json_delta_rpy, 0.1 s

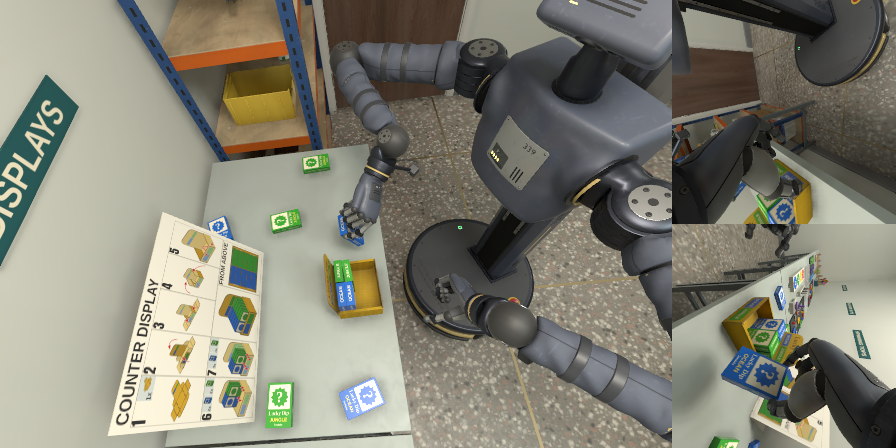R 494 -68 148, 69 -20 -69, 27 96 -1, 34, tips 15 13 124, 15 80 125, 6 45 63, -10 42 56, -22 42 51. L 384 178 70, 64 -29 -71, 69 63 36, 43, tips 15 -7 124, 15 -86 126, 6 -43 74, -10 -40 66, -22 -39 59. Base. Camera 595 310 829, -10 -49 -87, -92 37 -11

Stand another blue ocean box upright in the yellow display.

{"right": {"position": {"x": -0.2, "y": 22.7, "z": 2.6}, "rotation": {"roll": -1.1, "pitch": -4.0, "yaw": -0.2}, "grip": 0.20}}
